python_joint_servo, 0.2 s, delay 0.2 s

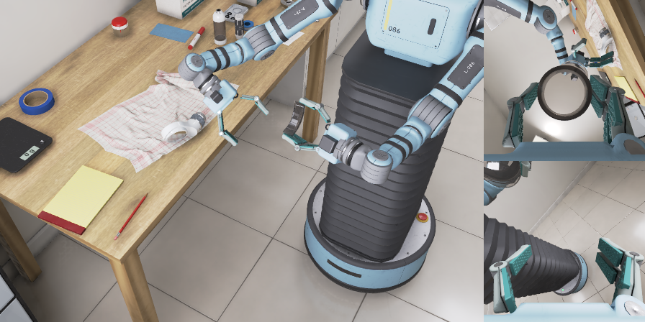R joints 35 39 62 89 -110 135, 423 -296 923, 3 82 -58, 70 -43 -57, 108. L joints 50 -16 49 79 -93 -20, 453 -142 1049, -24 -97 -2, 49 -11 -86, 85. Torso joints 331. Camera 1335 249 1946, -57 -36 -74, -51 86 -2
right.servo_j([0.616, 0.684, 1.080, 1.546, -1.917, 2.363])
right.gripper.move(0.108)
left.servo_j([0.870, -0.281, 0.858, 1.383, -1.630, -0.358])
left.gripper.move(0.085)
torso.move(0.331)

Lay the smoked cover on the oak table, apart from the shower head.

right.servo_j([0.660, 0.620, 0.967, 1.913, -1.913, 2.132])
right.gripper.move(0.119)
left.servo_j([0.891, -0.294, 0.759, 1.397, -1.665, -0.398])
left.gripper.move(0.075)
